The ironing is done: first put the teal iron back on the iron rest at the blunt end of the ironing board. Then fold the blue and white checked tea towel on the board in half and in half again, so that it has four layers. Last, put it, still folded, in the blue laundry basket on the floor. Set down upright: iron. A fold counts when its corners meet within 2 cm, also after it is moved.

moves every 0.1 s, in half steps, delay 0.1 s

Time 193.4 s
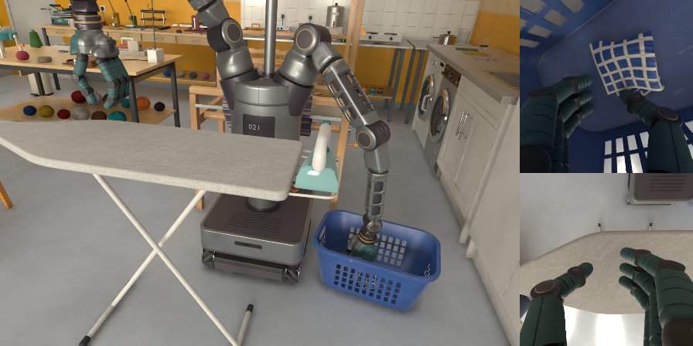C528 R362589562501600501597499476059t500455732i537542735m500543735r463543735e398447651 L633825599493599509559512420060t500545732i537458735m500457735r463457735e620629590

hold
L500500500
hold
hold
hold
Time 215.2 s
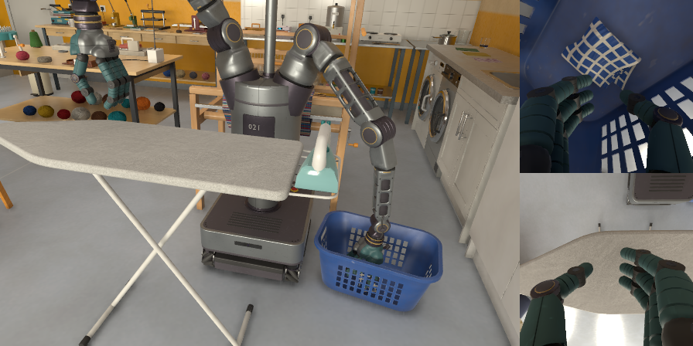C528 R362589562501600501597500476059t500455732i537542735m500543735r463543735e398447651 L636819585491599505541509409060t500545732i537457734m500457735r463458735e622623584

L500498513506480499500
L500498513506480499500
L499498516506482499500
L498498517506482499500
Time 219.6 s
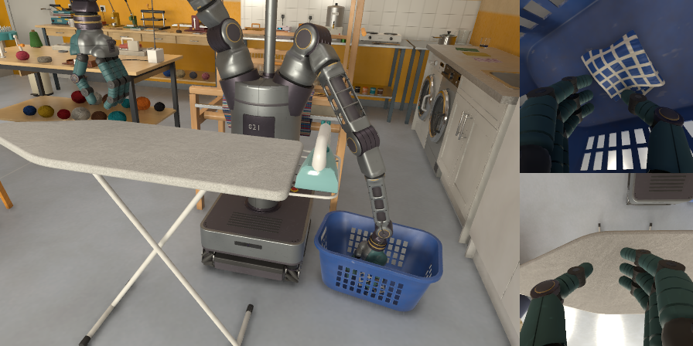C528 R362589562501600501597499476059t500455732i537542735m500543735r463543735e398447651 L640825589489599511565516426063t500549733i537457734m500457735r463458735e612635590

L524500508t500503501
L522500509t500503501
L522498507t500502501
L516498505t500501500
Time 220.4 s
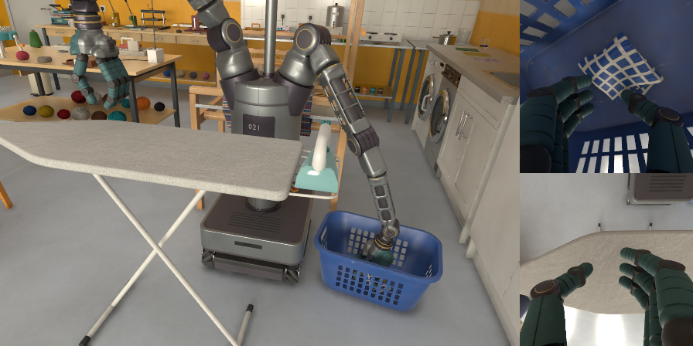C528 R362589562501600501597499476059t500455732i537542735m500543735r463543735e398447651 L648825590489599512565516426063t500548732i537457734m500457735r463458735e613638596

hold
Lt500499500
L499494503t500499500e515496508
L499480503t500498500e527472482
L503462501500498500500e535448455
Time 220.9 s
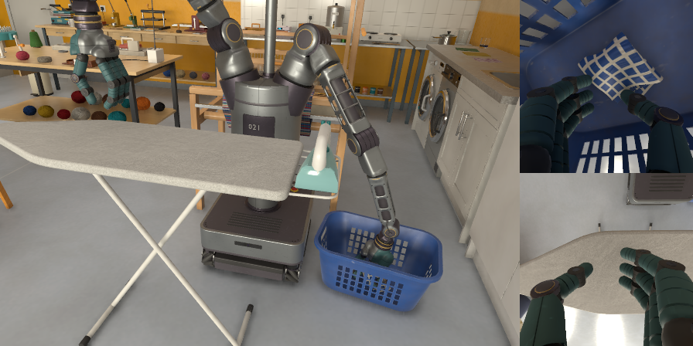C528 R362589562501600501597499476059t500455732i537542735m500543735r463543735e398447651 L648824591489599512565516426062t500547732i537457734m500457735r463458735e616635595

L505448497499494498500e540432441
L506446495497492495500
L510456493495488494500
L512466492492486493500
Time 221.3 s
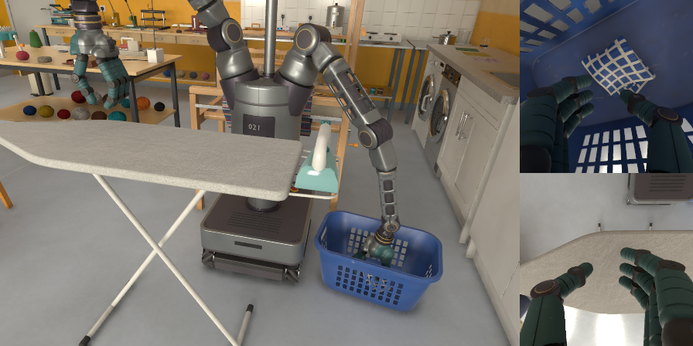C528 R362589562501600501597500476059t500455732i537542735m500543735r463543735e398447651 L649816590493599509568511428060t500546732i537457734m500457735r463458735e626621585

L514474493492484493500
L513478491492484493500
L512482492493486495500
L508484494494490497500
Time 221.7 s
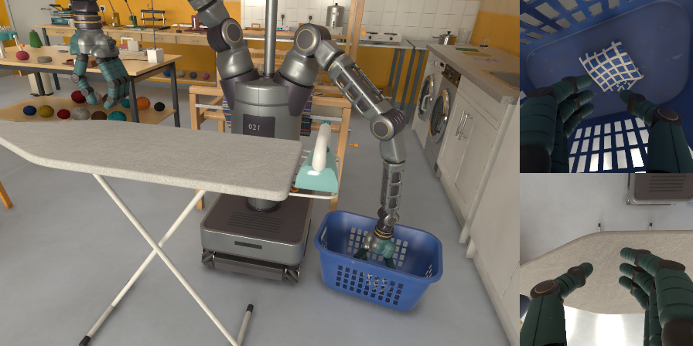C528 R362589562501600501597499476059t500455732i537542735m500543735r463543735e398447651 L652812588498600503575504434060t500546732i537457734m500457735r463458735e634615587

hold
hold
R499498503
L500498500
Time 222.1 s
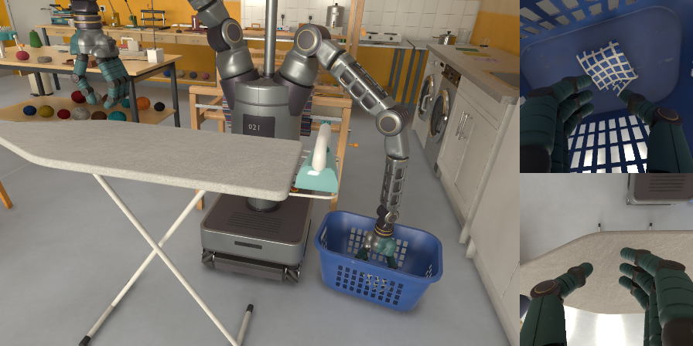C528 R362589562501600501597499476059t500455732i537542735m500543735r463543735e398447651 L653810587500600501578501438060t500546732i537457734m500457735r463458735e638613591

hold
hold
Lt500505501i500492502m500495501r500491502
Lt500519505i500464506m500476505r500465505
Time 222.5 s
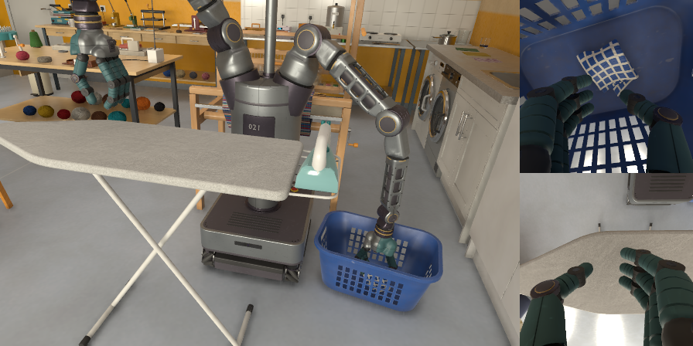C528 R362589562501600501597500476059t500455732i537542735m500543735r463543735e398447651 L653810587499600501578501438062t500546732i537456735m500456735r463456735e638613591

Lt500550506i500417495m500458505r500423497
Lt500563500i500401477m500440499r500407481
Lt500552495i500423469m500455496r500428475
L500496500499500498500i500461476m500469494
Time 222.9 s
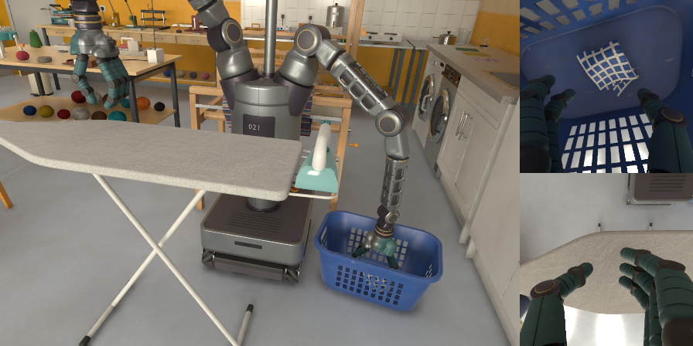C528 R362589562501600501597500476059t500455732i537542735m500543735r463543735e398447651 L653810587499600501578501438181t500605736i537353720m500396738r463359724e638613591

Lt500511497i500483487m500487497r500480486
Lt500507497r500486489
Lr500490492
Lt500501499m500501500
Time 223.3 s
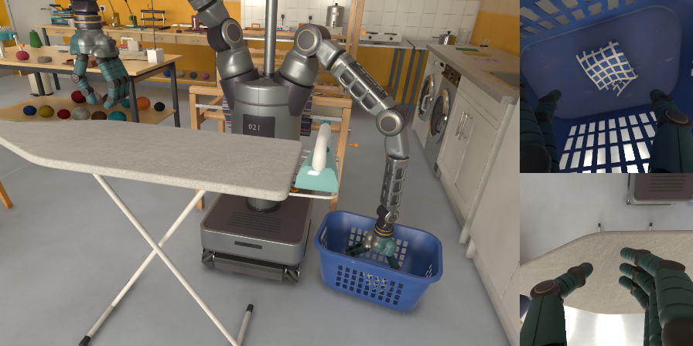C528 R362589562501600501597500476059t500455732i537542735m500543735r463543735e398447651 L653810586500600501578500438202t500617733i537336707m500383735r463339709e639613591

Lt500489500m500507500
L499498498500502500500t500487500m500512500
L501500497m500511500
L500502496500504500500t500493499m500511499
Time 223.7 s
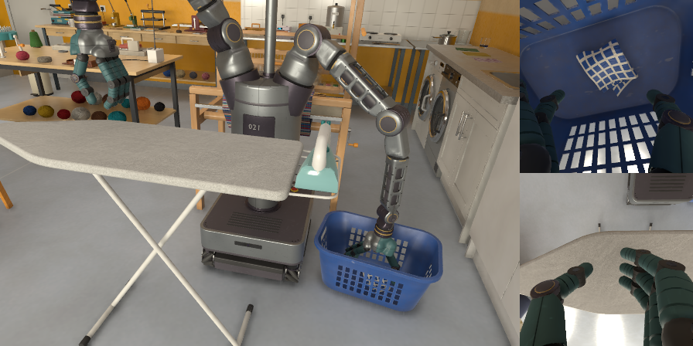C528 R362589562501600501597500476059t500455732i537542735m500543735r463543735e398447651 L653810586500600501578501437185t500607733i537336707m500393735r463336707e639613591

L500502496500506500500t500495500m500511500
L498502492500506500500t500495500m500511500
L501502493499506498500t500494500m500512500
L501502493499506498500t500493500m500511500
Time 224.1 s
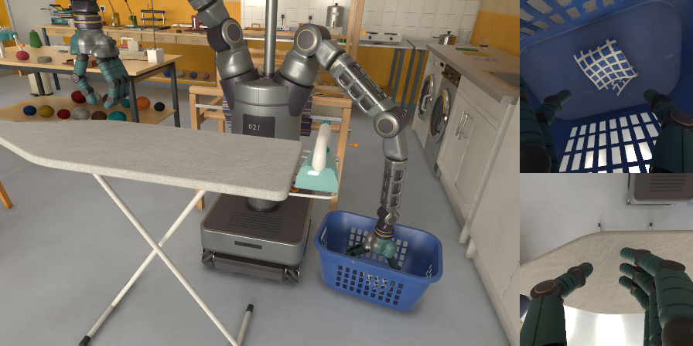C528 R362589562501600500597500476059t500455732i537542735m500543735r463543735e398447651 L653811585500600501575501434162t500599732i537336707m500409735r463336707e636615590

L502502495497506499500t500492500m500511500
L501502493498506501500t500492499m500512500
L502502495500506500500t500492499m500512500
L499502494t500492500m500512500
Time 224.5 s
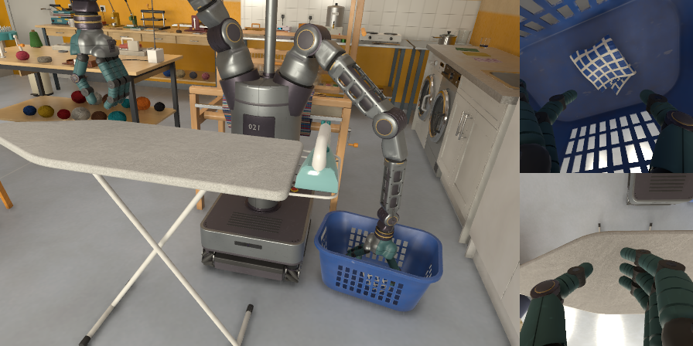C528 R362589562501600501597500476059t500455732i537542735m500543735r463543735e398447651 L653812584500600500572500431140t500591732i537336707m500422735r463336707e636615590

L500502496499504498500t500491500m500512500
L500500496t500490500m500512500
L500498496t500490500m500512500
L501498497500502500500t500490500m500512500
